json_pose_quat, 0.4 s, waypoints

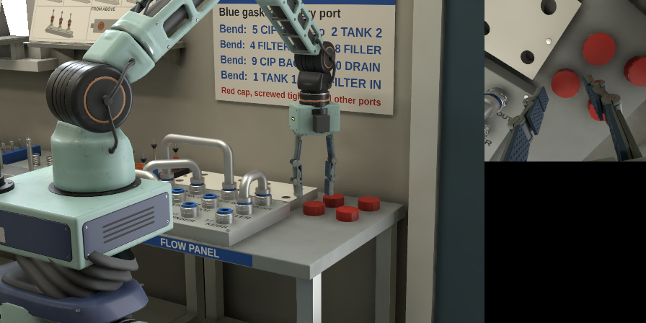R 590 -97 59, -1 1 -100, 76 -64 -2, 58. Base. Camera -890 -911 527, 81 54 -24, 55 -83 -2
{"arm": {"position": [0.590, -0.097, 0.059], "rotation": [0.006, -0.907, -0.422, 0.005], "gripper": 0.058}, "base": [0.000, 0.000, 0.000]}

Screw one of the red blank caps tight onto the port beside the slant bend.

{"arm": {"position": [0.590, -0.099, 0.025], "rotation": [0.003, -0.907, -0.421, 0.000]}}
